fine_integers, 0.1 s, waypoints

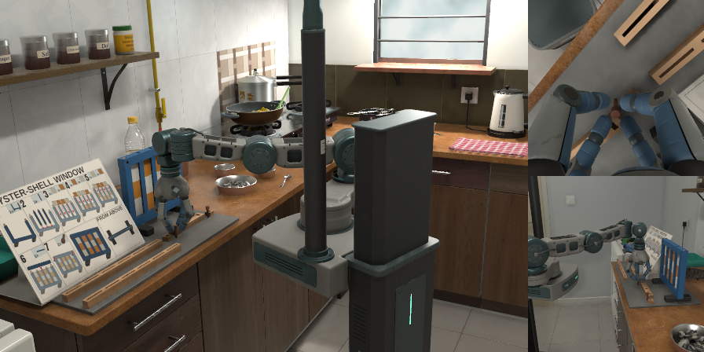R 484 216 876, 0 0 -100, 94 34 0, 26, tips 0 -23 156, 20 0 156, 0 22 156, -21 0 156. Base. Camera -974 1100 1548, 72 -62 -30, -66 -75 -4
48405,21595,87584,-18074,-25678,-6,2603,0,-2343,15636,2040,0,15593,0,2160,15555,-2062,0,15580,0,0,0

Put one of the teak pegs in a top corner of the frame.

48406,21583,87627,-18074,-25678,-7,2369,0,-2194,15737,1917,0,15718,0,2148,15680,-1911,0,15705,0,0,2
